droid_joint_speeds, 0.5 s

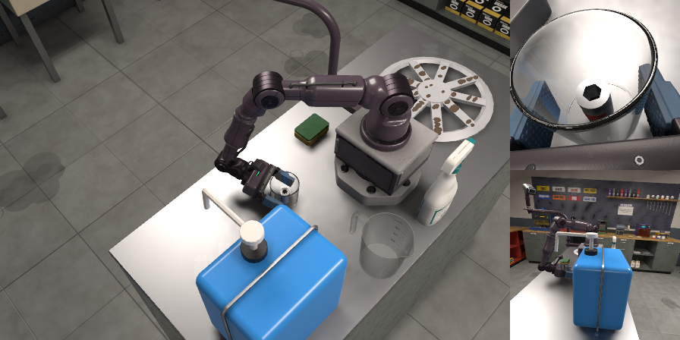R joints 39 74 -3 86 28 91 8, 256 -119 943, -34 89 -31, 93 36 0, 75. Camera 767 400 2084, -36 -45 -82, -72 69 -6

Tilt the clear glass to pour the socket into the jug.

[-0.04, -0.25, 0.01, 0.24, 0.00, 0.00, 0.02, 0.30]
